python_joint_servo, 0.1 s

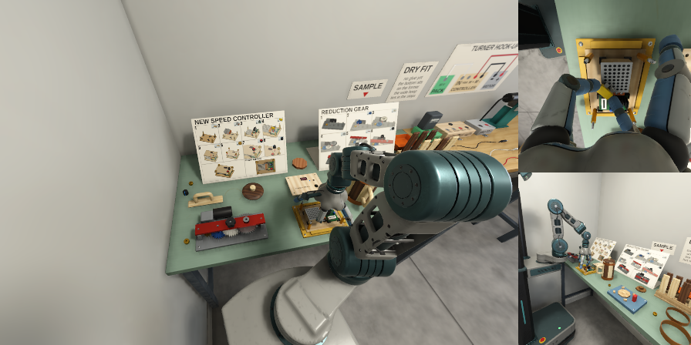R joints 75 -53 -12 147 0 45 33, 297 -239 64, 0 0 -100, 57 -83 0, 27, tips 0 -23 157, 111 0 148, 0 23 157, -112 0 148. Torso joints 575. Base. Camera 15 133 699, 65 -26 -71, -37 -93 0
arm.servo_j([1.308, -0.919, -0.211, 2.561, -0.002, 0.790, 0.583])
arm.gripper.move(0.027)
arm.move_thumb(0.000, -0.023, 0.157)
arm.move_index(0.111, 0.000, 0.148)
arm.move_middle(0.000, 0.023, 0.157)
arm.move_ring(-0.112, 0.000, 0.148)
torso.move(0.575)
base.move(0.000, 0.000, 0.000)

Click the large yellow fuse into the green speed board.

arm.servo_j([1.308, -0.920, -0.211, 2.562, -0.002, 0.790, 0.583])
arm.gripper.move(0.036)
arm.move_thumb(0.000, -0.028, 0.158)
arm.move_middle(0.000, 0.028, 0.157)
arm.move_ring(-0.111, 0.000, 0.148)
